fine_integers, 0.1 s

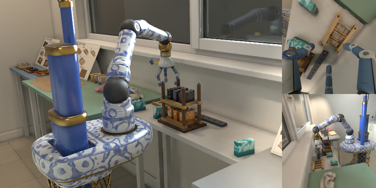R 550 270 159, 2 0 -100, 100 -1 2, 85, tips 0 -51 147, 44 25 146, -44 25 147. Base. Camera -615 -1195 627, 53 80 -27, 82 -57 -5
54993,27009,15948,22219,21949,263,8535,0,-5104,14686,4368,2520,14637,-4392,2506,14650,0,0,0

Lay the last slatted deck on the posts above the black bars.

55812,30064,11429,22163,22099,174,8585,0,-5037,14684,4343,2552,14626,-4351,2514,14647,-5,-4,1
